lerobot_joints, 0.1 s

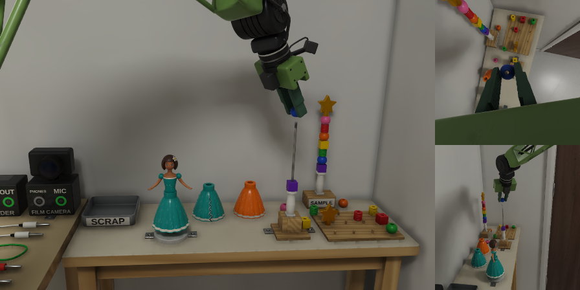R joints -3 24 90 -13 39 25, 936 16 282, 47 -11 -87, -24 -97 -1, 25. Torso joints 411. Base. Camera 173 -495 465, 68 68 -27, 71 -70 1
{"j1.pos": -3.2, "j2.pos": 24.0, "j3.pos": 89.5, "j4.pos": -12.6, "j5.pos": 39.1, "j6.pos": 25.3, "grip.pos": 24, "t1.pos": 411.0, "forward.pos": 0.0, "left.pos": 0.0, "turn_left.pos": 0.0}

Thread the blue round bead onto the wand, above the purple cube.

{"j1.pos": -3.2, "j2.pos": 24.2, "j3.pos": 89.6, "j4.pos": -12.7, "j5.pos": 38.9, "j6.pos": 25.3, "grip.pos": 20, "t1.pos": 410.9, "forward.pos": 0.1, "left.pos": 0.1, "turn_left.pos": 0.0}
